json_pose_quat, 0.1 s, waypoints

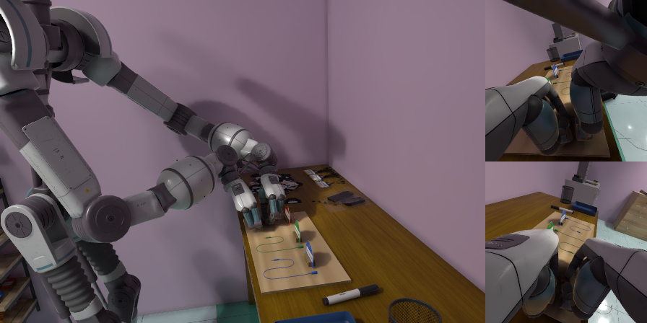R 572 65 7, 29 11 -95, 20 -98 -5, 3, tips 24 41 133, 27 75 136, 8 54 93. L 605 76 9, -18 -28 -94, -48 86 -16, 0, tips 24 -49 132, 28 -65 136, 9 -56 80. Base. Camera 622 -949 535, -8 96 -28, 99 6 -8
{"right": {"position": [0.572, 0.065, 0.007], "rotation": [0.040, -0.983, -0.096, -0.150], "gripper": 0.003, "thumb": [0.024, 0.041, 0.133], "index": [0.027, 0.075, 0.136], "middle": [0.008, 0.054, 0.093]}, "left": {"position": [0.605, 0.076, 0.009], "rotation": [0.124, 0.238, -0.956, 0.114], "gripper": 0.000, "thumb": [0.024, -0.049, 0.132], "index": [0.028, -0.065, 0.136], "middle": [0.009, -0.056, 0.080]}, "base": [0.000, 0.000, 0.000]}

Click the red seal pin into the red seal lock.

{"right": {"position": [0.572, 0.066, 0.006], "rotation": [0.041, -0.983, -0.100, -0.150], "thumb": [0.024, 0.042, 0.134]}, "left": {"position": [0.605, 0.076, 0.008], "rotation": [0.129, 0.239, -0.956, 0.114], "thumb": [0.025, -0.051, 0.132], "index": [0.029, -0.061, 0.133], "middle": [0.009, -0.055, 0.081]}}
